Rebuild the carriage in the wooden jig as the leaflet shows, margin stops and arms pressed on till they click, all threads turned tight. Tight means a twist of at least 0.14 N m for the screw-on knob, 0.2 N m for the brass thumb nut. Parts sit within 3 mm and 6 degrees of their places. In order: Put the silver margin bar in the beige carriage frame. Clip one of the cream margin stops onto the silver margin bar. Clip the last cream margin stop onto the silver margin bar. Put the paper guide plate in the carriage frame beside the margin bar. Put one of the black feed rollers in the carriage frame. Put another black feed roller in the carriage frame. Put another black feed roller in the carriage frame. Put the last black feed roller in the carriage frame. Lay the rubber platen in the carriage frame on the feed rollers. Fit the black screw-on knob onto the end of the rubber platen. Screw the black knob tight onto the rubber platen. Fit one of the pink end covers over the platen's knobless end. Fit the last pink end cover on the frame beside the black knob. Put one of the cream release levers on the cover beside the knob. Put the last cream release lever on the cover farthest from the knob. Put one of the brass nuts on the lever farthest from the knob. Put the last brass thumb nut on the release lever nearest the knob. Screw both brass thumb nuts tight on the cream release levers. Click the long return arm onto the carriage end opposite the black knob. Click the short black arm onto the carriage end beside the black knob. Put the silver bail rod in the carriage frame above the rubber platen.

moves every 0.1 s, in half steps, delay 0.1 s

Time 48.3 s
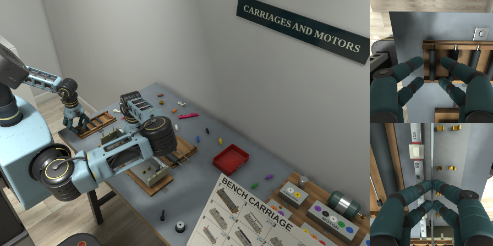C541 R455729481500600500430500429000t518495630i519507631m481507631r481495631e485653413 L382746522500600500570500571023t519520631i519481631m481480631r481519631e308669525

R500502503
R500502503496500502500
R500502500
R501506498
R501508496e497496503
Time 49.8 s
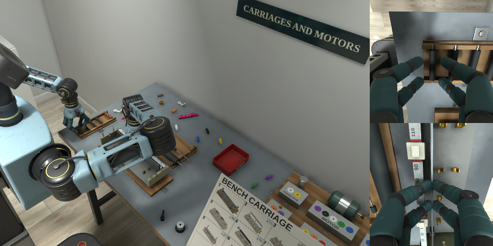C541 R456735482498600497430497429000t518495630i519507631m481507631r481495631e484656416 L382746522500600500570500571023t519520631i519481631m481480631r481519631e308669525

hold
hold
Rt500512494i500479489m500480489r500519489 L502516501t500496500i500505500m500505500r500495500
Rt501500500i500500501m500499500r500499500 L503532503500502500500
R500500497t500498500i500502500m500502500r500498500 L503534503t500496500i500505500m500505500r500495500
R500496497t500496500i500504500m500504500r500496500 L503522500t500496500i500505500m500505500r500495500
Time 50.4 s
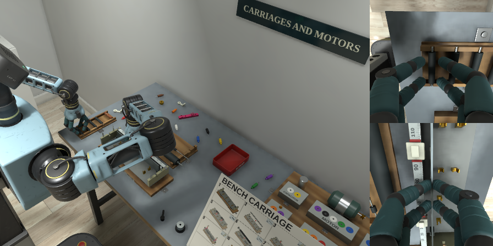C541 R456735482498600497430497429000t519493631i519509632m481509631r481493631e484656416 L382749523500600500570500571016t519517631i519484631m481484631r481516631e309670525

R501482498t500490500i500510499m500510500r500489500 L500508497500500500500t500496500i500505500m500505500r500495500
R503464497500494500500t500476499i500523498m500524499r500476499 L500502497t500496500i500505500m500505500r500495500
R509448489500470500500t500480500i500519499m500518500r500480500 Lt500496500i500500499m500501500r500499500
R516440480502442501500i500512500 Lt500499500i500502499m500502499r500498499
R527444470502418501500i500504500 Lt500497499i500508497m500507497r500493497
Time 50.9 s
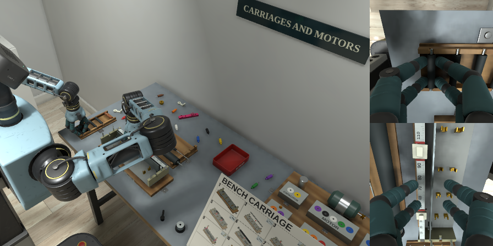C541 R456729481499600497436497423040t518472631i519528631m481528631r481473631e485654415 L382751523500600500571500571009t519512631i519487631m481487632r481513632e310670526

R532450467503406503500 L500500497i500510497m500509497r500492497
R534458465502402501500 Lt500497498i500509497
R532462467502400501500 L500500497i500507497
R532466467502400501500 Lm500507497
R531468469500400503500e510492462
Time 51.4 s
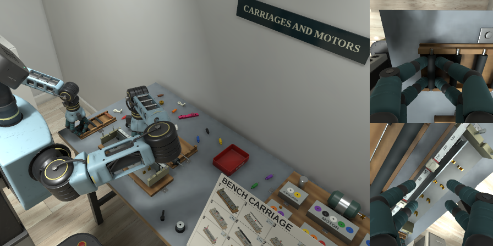C541 R463718474499600498506498400044t518470631i519530631m481530631r481470631e489651404 L382751523500600500570500571008t519512630i519488631m481488631r481512631e310670526

R531470469500402503500 L500498497i500507498
R530472470500402500500 L500496497
R530472470502402501500 L500492497
R530470470502400501500 L500488497
R528470469502400501500 L500486500
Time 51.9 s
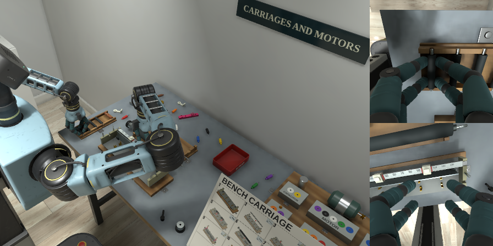C541 R470712468499600499570500429044t518470631i519530631m481530631r481470631e491650395 L382750523500600500570500571008t519513630i519489631m481488631r481512631e310670526

R528472469500400500500 L498482499
R528472472501400498500 L498474499
R530470470500400500500e504496467 L500462497
R531468469502400501500e502494466 L501440498501500498500
R531468466502402501500 L504420495504500495500
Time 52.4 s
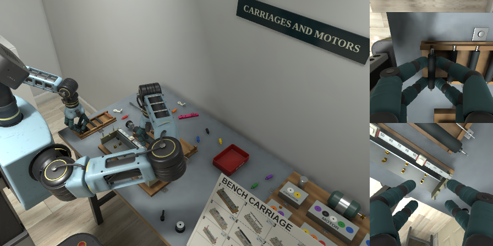C541 R476707463500600499599500486044t518470631i519530631m481530631r481470631e492651389 L382745523500600500570500571008t519513630i519489631m481488631r481512631e309669525

R532468464502402501500 L517404486509500492500
R533464463500402500500 L537400474514500486500
R537460461500402500500 L565416455518500481500e539482522
R540462461501408498500 L589438441523500478500e570484537
R530472470501436498500 L605460431525500476500e605486545
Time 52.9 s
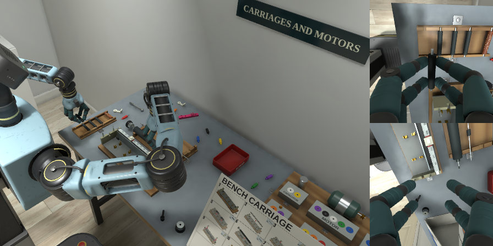C541 R484699455500600500580500560044t518470631i519530631m481530631r481470631e493650379 L391726517510599511570485570008t519513630i519489631m481488631r481512631e311665527

R517486483500466500500 L612476426526500475500
L612482426526500472500
L611486425527500470500
L612484424527502470500
L612486424526502472500
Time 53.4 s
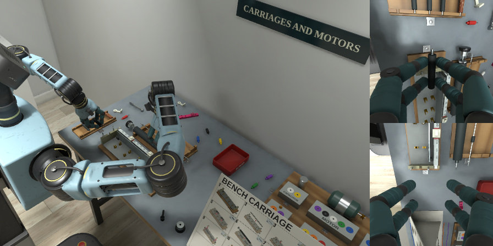C541 R486697453500600500570500571044t518470631i519530631m481530631r481470631e492651377 L413722504526592528565462566008t519513630i519489631m481488631r481512631e333664533

L613494425524502473500e660506479
L609510427522500474500
L592544438520500475500
L568576452518500478500
L537594474
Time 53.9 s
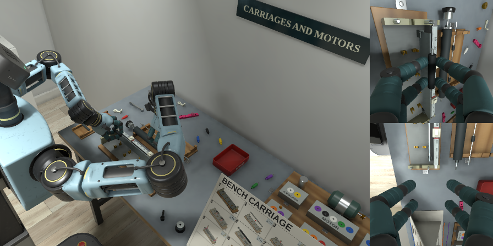C541 R486697453500600500570500571044t518470631i519530631m481530631r481470631e492651377 L436724490541581542557441557008t519513630i519489631m481488631r481512631e366667529

L515592489
L500564497503502497500
L496536499
hold
hold
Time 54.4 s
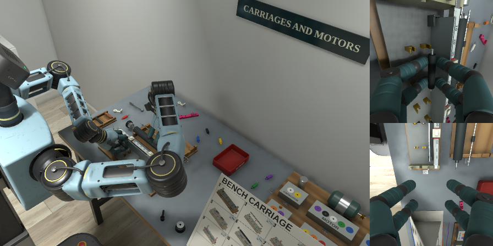C541 R486697453500600500570500571044t518470631i519530631m481530631r481470631e492651377 L439738488545577546554436554008t519513630i519489631m481488631r481512631e374676524

hold
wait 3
R494498501 L496498502
hold
hold
R496498502 L497500500
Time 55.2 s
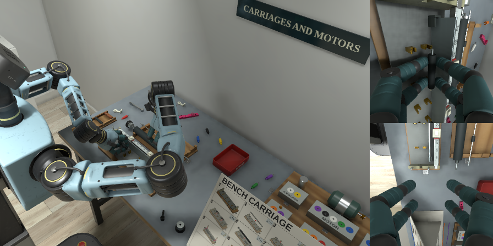C541 R486697453500600500570500571044t518470631i519530631m481530631r481470631e492651377 L439738488545577545554436554008t519513630i519489631m481488631r481512631e373676524

L497500500
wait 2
L499500502
L500504503498500499500
L502508504497500497500
L502510504495500496500e495496503
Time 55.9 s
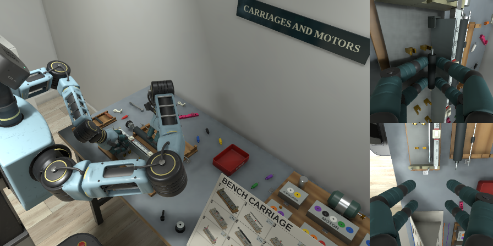C541 R486697453500600500570500571044t518470631i519530631m481530631r481470631e492651377 L439739488545577545554436554008t519513630i519489631m481488631r481512631e373676524

L502510504e495498503
L502512504
L502512504
L500512503
L499512502
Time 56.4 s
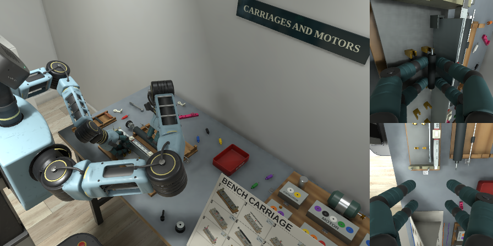C541 R486697453500600500570500571044t518470631i519530631m481530631r481470631e492650377 L440741489547577544553436556008t519513630i519489631m481488631r481512631e372677525

L499512502
L499512502
L499498502
Lt500496499i500503499m500505498r500491496
hold
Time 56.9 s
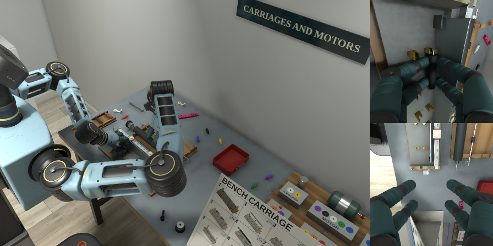C541 R485697453500600500570500571044t518470631i519530631m481530631r481470631e492650378 L440742489547577544553436556007t519514630i519490631m481489631r481513631e372677524

hold
hold
hold
Lt500498500i500503499m500504499r500496499
L497498500t500501500i500501500m500501500r500501500
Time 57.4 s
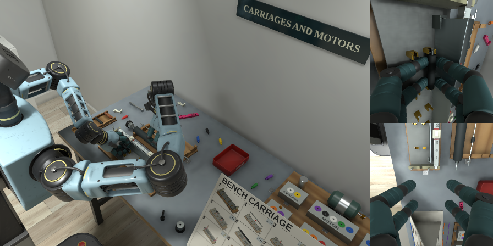C541 R486697453500600500570500571044t518470631i519530631m481530631r481470631e492650378 L440742489547577544553436556007t519513630i519489631m481488631r481512631e372677525

Lt500502500i500498500m500498500r500502500
L496494499t500502500
L491484492
L485468487
L481440485
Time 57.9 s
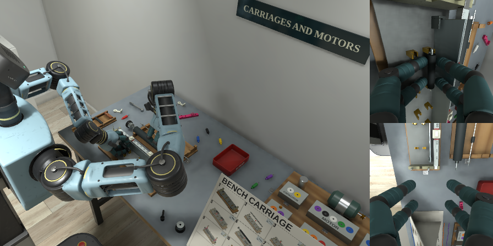C541 R486697453500600500570500571044t518470631i519530631m481530631r481470631e492650378 L439741489547577544553436556011t519514631i519487631m481486631r481514631e372677525

L479416488499500502500i500499500m500499500r500501500
L475398503494500508500i500498500
L464396522487500513500r500502500e449438528
L441422550482500519500t500501500
L419454571479500522500
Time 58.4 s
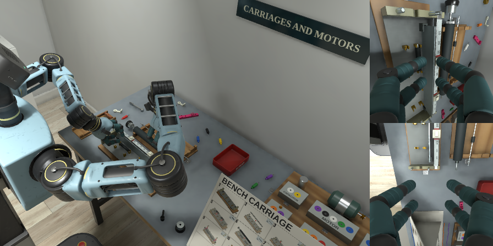C541 R486697453499600500570500571044t518470631i519530631m481530631r481470631e492650377 L434723489543581540556441558013t519515631i519485631m481485631r481515631e368670528

L403486586477500525500
L397504591474500528500
L397514591473500530500
L398518590473500530500e358494490
L400518591473500530500
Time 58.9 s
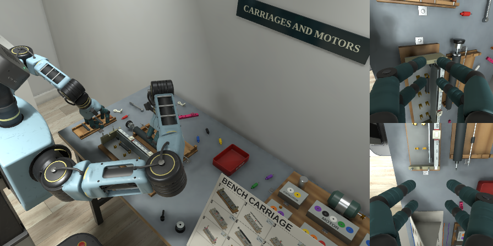C541 R485697453500600500570500571044t518470631i519530631m481530631r481470631e492651377 L414721507527593525565463566014t519515631i519485631m481485631r481516631e338665533

L400520591473500530500
L402530588474500528500
L407544582477500525500
L424570567481500523500
L445592548484500520500
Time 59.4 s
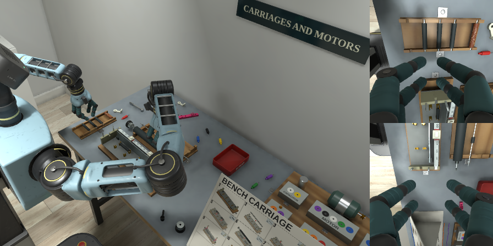C541 R485697453500600500570500571044t518470631i519530631m481530631r481470631e492650377 L394728525509599506570490570014t519515631i519485631m481485631r481516631e314665528

L468600526490500515500
L485594511
L496562502
hold
L498508496
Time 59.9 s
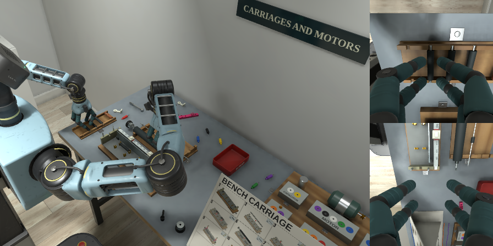C541 R486697454500600500570500571044t518470631i519530631m481530631r481470631e492650378 L388746530500600500571500571014t519515631i519485631m481485631r481516631e314669528

hold
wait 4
L501498498
hold
L501498498
hold
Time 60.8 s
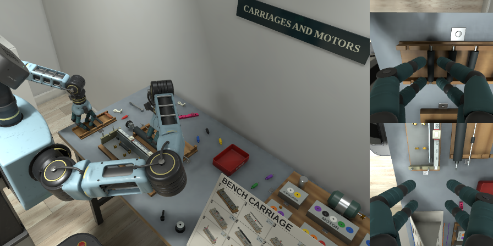C541 R485697453500600500570500571044t518470631i519530631m481530631r481470631e492650378 L388746529500600500571500571014t519515631i519485631m481485631r481516631e315670528

L500498497
hold
hold
Lt500505500i500495500m500495500r500504500
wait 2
Lr500502500
hold
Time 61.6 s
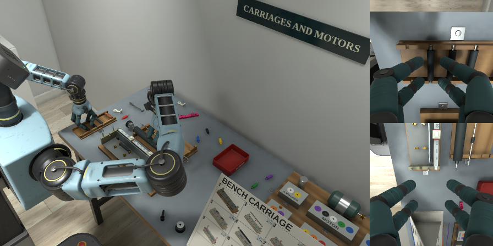C541 R485697453500600500570500571044t518470631i519530631m481530631r481470631e492650378 L389746529500600500571500571023t519520631i519480631m481480631r481519631e315670528

hold
L497514497500498500500t500496500i500505500m500505500r500495500
L497528497
L497530497t500496500i500505500m500505500r500495500
L497522497t500496500i500505500m500505500r500495500e507498504
Lt500496500i500505500m500505500r500495500e506498502
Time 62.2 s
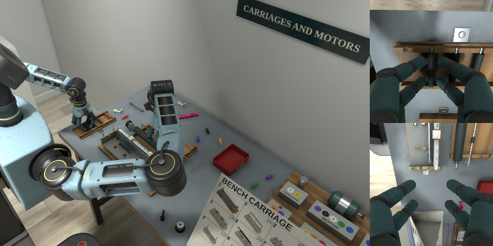C541 R485697454500600500570500571044t518470631i519530631m481530631r481470631e492650378 L388751529500600500570500571014t519516631i519485631m481485631r481514631e315671528

Lt500496500i500505500m500505500r500495500
Lt500496501i500505500m500501500r500499500
Lt500499500i500503499m500503499r500497499
Lt500497498i500507497m500508497r500492497
hold
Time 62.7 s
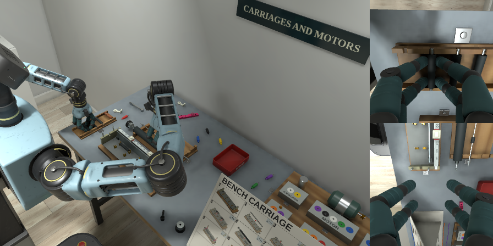C541 R485697453500600500570500571044t518470631i519530631m481530631r481470631e492650378 L388751529500600500570500571008t519513631i519488631m481488631r481513631e316670528

Lm500507497
Lr500493497
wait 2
L500498497
L500494497
L500492497
L500488500
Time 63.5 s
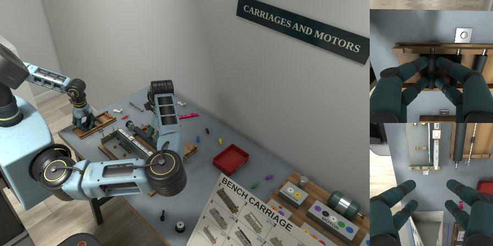C541 R485697453500600500570500571044t518470631i519530631m481530631r481470631e492650378 L388751529500600500570500571008t519513630i519489631m481488631r481512631e316670528

L500486500
L498484499
L498474499
L498460499
L498434499
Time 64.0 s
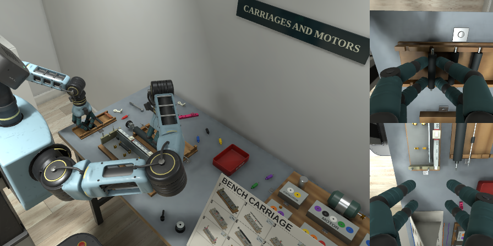C541 R485697453500600500570500571044t518470631i519530631m481530631r481470631e492650378 L388747529500600500570500571008t519513630i519489631m481488631r481512631e314669528

L500410497501500498500
L502386494504500495500
L510374488508500491500
L532386467512500489500
L558410444514500486500e539476516
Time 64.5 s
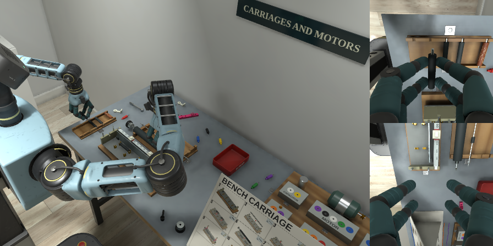C541 R485697453500600500570500571044t518470631i519530631m481530631r481470631e492650378 L389729529503600502570496571008t519513630i519489631m481488631r481512631e311666527

L582450422517500486500e574478530
L598486412517500483500
L603512406518500481500
L604522404519500480500
L603526403521500478500
